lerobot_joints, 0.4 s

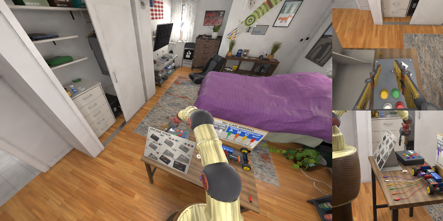R joints -5 43 27 66 44 39 81, 782 185 144, 19 45 -87, 94 -34 3, 41. Torso joints 261. Base. Camera 65 192 1021, 75 0 -66, 0 -100 0
{"j1.pos": -4.9, "j2.pos": 42.6, "j3.pos": 27.0, "j4.pos": 65.8, "j5.pos": 43.8, "j6.pos": 38.5, "j7.pos": 80.8, "grip.pos": 31, "t1.pos": 261.1, "forward.pos": 0.0, "left.pos": 0.0, "turn_left.pos": 0.0}

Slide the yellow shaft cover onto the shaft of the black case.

{"j1.pos": -13.6, "j2.pos": 51.2, "j3.pos": 20.5, "j4.pos": 59.9, "j5.pos": 27.1, "j6.pos": 41.0, "j7.pos": 98.4, "grip.pos": 31, "t1.pos": 261.1, "forward.pos": 0.1, "left.pos": 0.1, "turn_left.pos": 0.0}
